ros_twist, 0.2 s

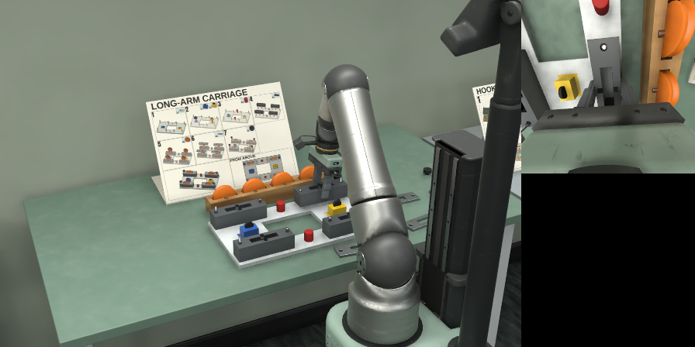R -110 -554 48, 14 0 -99, 0 -100 0, 42. Base. Camera 704 950 959, -35 -82 -45, -92 40 -3

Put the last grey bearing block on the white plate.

twist: {linear: {x: 0.000, y: 0.000, z: -0.025}, angular: {x: 0.00, y: 0.00, z: 0.00}}
gripper: {position: 0.031}
cmd_vel: {linear: {x: 0.000, y: 0.000}, angular: {z: 0.00}}
